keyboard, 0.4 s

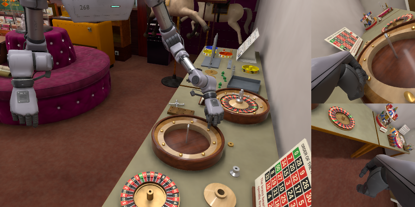R -451 457 621, -31 93 20, 42 33 -85, 10, tips 15 29 124, 22 64 126, 5 44 74, -11 40 66, -27 38 59. L 279 616 812, 3 98 -18, -16 19 97, 0, tips 21 -44 80, 20 -45 124, 5 -43 74, -11 -40 67, -27 -38 59. Base. Camera 686, 1 51 86, 100 -2 0

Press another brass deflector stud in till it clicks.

L> d1 r1 s1 index 1 -2 0
